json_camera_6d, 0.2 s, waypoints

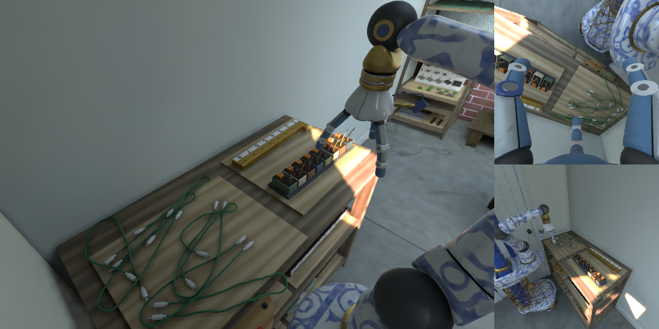R 249 -35 601, 3 78 63, -70 46 -54, 142, tips 0 -82 147, 71 41 147, -71 41 147. Base. Camera 1537, -3 -78 -63
{"arm": {"position": [0.249, -0.035, 0.601], "rotation": [0.712, 0.422, -0.561, -0.702, 0.464, -0.541], "gripper": 0.142, "thumb": [0.000, -0.082, 0.147], "index": [0.071, 0.041, 0.147], "middle": [-0.071, 0.041, 0.147]}, "base": [0.000, 0.000, 0.000]}

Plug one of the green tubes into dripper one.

{"arm": {"position": [0.250, -0.035, 0.601], "rotation": [0.712, 0.424, -0.560, -0.702, 0.464, -0.541], "gripper": 0.142, "thumb": [0.000, -0.082, 0.147], "index": [0.071, 0.041, 0.147], "middle": [-0.071, 0.041, 0.147]}, "base": [0.010, 0.001, 0.001]}
